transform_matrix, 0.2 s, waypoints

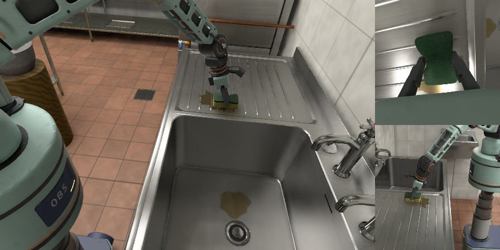R 584 478 913, 35 0 -94, 0 -100 0, 51. Camera 481 -295 1448, -4 75 -66, 99 10 5
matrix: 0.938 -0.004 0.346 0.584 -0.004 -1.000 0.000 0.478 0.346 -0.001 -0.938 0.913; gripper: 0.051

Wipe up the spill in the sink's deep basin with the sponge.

matrix: 0.939 -0.005 0.343 0.562 -0.003 -1.000 -0.007 0.448 0.343 0.005 -0.939 0.912; gripper: 0.050
